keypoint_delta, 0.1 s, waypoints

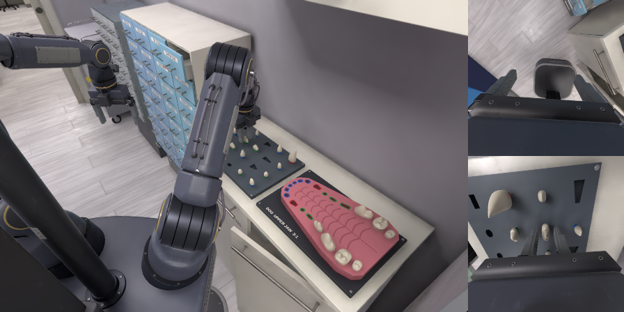R 17 639 823, 0 100 0, 81 0 59, 29. L -406 500 761, 0 100 0, 99 0 -11, 110. Base. Camera 1454, -3 66 75, 100 4 0

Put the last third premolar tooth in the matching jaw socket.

R500500500524500517477500483 L500500499500500501500500501 B500500501
